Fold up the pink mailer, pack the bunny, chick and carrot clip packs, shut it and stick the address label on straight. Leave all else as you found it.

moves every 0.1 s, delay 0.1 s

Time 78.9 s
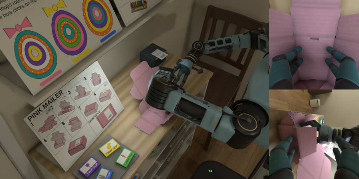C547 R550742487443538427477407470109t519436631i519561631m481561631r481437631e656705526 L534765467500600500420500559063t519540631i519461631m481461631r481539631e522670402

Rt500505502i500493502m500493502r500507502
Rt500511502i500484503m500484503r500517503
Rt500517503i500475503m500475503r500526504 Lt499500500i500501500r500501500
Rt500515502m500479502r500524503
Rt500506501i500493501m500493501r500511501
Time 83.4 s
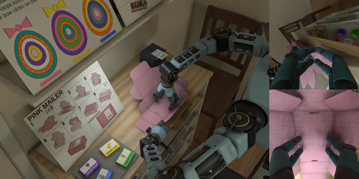C547 R538764472500600501579500439063t519461631i519539631m481539631r481461631e603693509 L530760430532552579439575475005t518512631i519491630m481490630r481510630e528685328

R502505500
hold
hold
Ri500501501m500501501
Rm500502501
Ri500502501 L501499501
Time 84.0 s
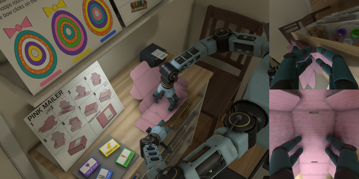C547 R538765472500600500579500439062t519461631i519539631m481539631r481460631e603693509 L530760430532552579439575475010t518513631i519487631m481487631r481513631e528685328

L501499502
hold
Rr500500501
Rt500500501m500502501
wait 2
Ri500502500m500503500 L507499507
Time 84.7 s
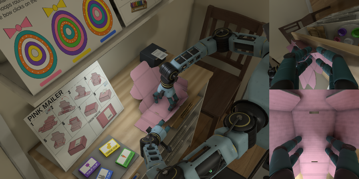C547 R538765472500600500579500439062t519461632i519539631m481539631r481461631e603693509 L530760431532552579439575475010t518513631i519487631m481487631r481513631e527685328

Rt500500499r500499500 L512500514500499500500
L514500520498499498500
Ri500502500 L510500522496498496500
L499500522492499492500
Rm500503501 L489500521488499488500e480492533
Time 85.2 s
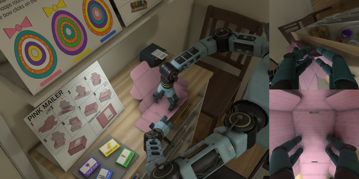C547 R538765472500600500579500439063t519461631i519539631m481539631r481461631e603693509 L534760437532553578441576473010t518513631i519487631m481487631r481513631e525686332

L483501519486500486500e479488538
L480501519485499485500
L479501519485499485500
Ri500502501r500498500 L482500519485499486500
L491500519488499492500
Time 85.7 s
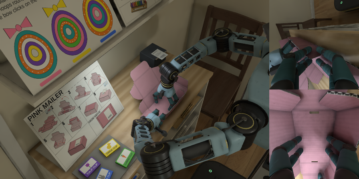C547 R538765472500600500579500439063t519461631i519539631m481539631r481461631e603693509 L527761445544560567458580456010t518513631i519487631m481487631r481513631e517682347

L503499519491499499500
Ri500503500 L512500517493500503500i500499501
L516500517493500505500
Rm500504500 L516500517493500505500e495488522
L516500516494500505500e497490521
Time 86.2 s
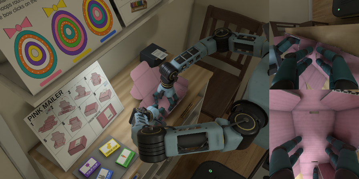C547 R538765472500600500579500439063t519461631i519540631m481539631r481461631e603693509 L529761452545568559459574446007t518513631i519490630m481487631r481513631e514678358

L512500512496500504500i500495502
Ri500502500 L506499504
Rr500497500 L495499489501500499500i500495501
L484498476504500496500
L475498471503499491500
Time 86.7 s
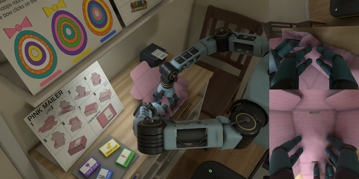C547 R538765472500600500579500439063t519461631i519540631m481539631r481461631e603693509 L531761454543571556457570443011t518513631i519486632m481487631r481513631e513675363

L469499475501499487500
L468500485497499484500i500502499
L468501494494499482500
L469500499493499481500
L469500502493499480500
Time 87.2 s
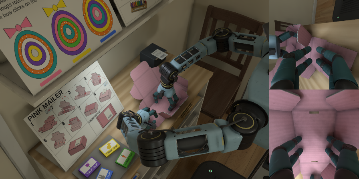C547 R538765472500600500579500439063t519461631i519540631m481539631r481460631e603693509 L518761446555562555473576441011t518513631i519486631m481487631r481513631e514682357

Ri500501501 L467500505493499482500i500501500
L465501510494499485500
L463501518496499490500
L467500523
Rm500504501r500498501 L482499524
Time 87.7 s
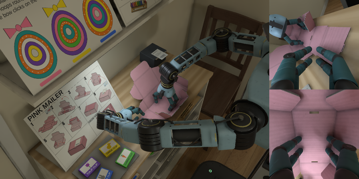C547 R538765472500600500579500439063t519461631i519540631m481540631r481460631e603693509 L503761449568552551491575435010t518513631i519487631m481487631r481513631e515691375

L500499522
Ri500501500 L513500522
L518500520501499503500
Rm500504500 L522500512504500508500
Ri500501500 L525500500507500514500
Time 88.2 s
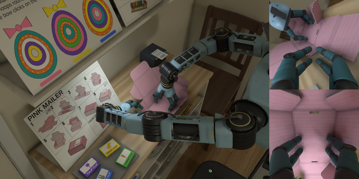C547 R538765472500600500579500439063t519461631i519540631m481540631r481460631e603693509 L504761458568553552491575435010t518513631i519487631m481487631r481513631e519696387

L527499490510500518500
L528499485512500520500e491475445
Rr500497500 L528498484512501521500e496479450
L527499486511501520500e500484457
L523499496506501515500e501487476
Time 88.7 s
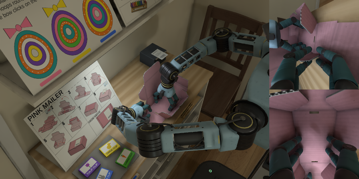C547 R538765472500600500579500439063t519461631i519540631m481540631r481460631e603693509 L514761455553560560470579446010t518513631i519487631m481487631r481513631e514686367

L518499506500501510500
Ri500501500 L514499516496501507500
Ri500501500 L513500519494501505500m500498501
Ri500500501 L513499520494500505500
Ri500500501 L512500519494500504500m500497501
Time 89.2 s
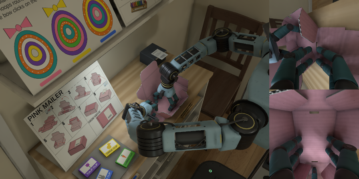C547 R538765472500600500579500439063t519461631i519540631m481540631r481460631e603693509 L521761458544568559459574446010t518513631i519487631m481489630r481513631e513681364

L509500514495500503500m500496501
Lm500495502
L501500502499500501500
Ri500501500
Ri500501500
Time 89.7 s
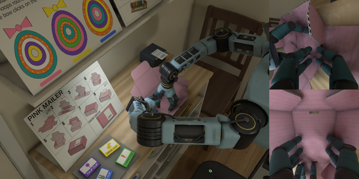C547 R538765472500600500579500439063t519461631i519540631m481540631r481460631e603693509 L523761462542572555457569443010t518513631i519487631m481487631r481513631e513677371

Ri500500499r500498499
Ri500500499 L501499501
Ri500500501m500503500
Ri500500501r500499500 L498499496501500499500t500504500i500496500m500494500r500504500
Rt500499501r500501501 L491499488502500498500m500493500
Rm500502501r500502501 L485498481503500498500t500507499i500492500m500489499r500508500
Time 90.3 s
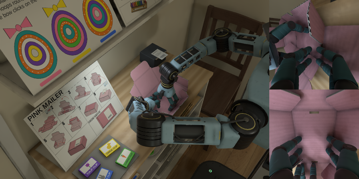C547 R538765472500600500579500439063t519461631i519540631m481541631r481458630e603693509 L523761462542572556457570443012t518514631i519486631m481485632r481513631e513677370

L482497476504500498500t500506500i500494500m500491499
L485495474503500498500t500508500i500492500m500489499r500509500
Rr500502500 L490492473m500494500
Rr500502500 L495488473499500500500t500508500i500492500m500495500r500508500
Rm500501500r500503500 L500485474498500501500m500499500e504491474
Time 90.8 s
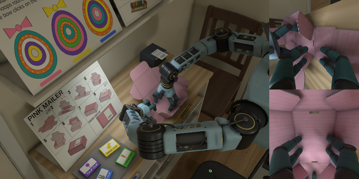C547 R538765472500600500579500439063t519461631i519540631m481541631r481459631e603693509 L517760453544568559459573446032t518524631i519476631m481471631r481524631e514679360

L502485475498502503500t500508500i500491500m500495500r500508500e505493473
L503486477500505506500i500494500e506498473
L502488481502510508500t500508500i500491500m500492500r500509500e505500479
L501492487505513511500i500494500
Rm500500501 L499495492506516512500t500508500i500491500m500492500r500509500
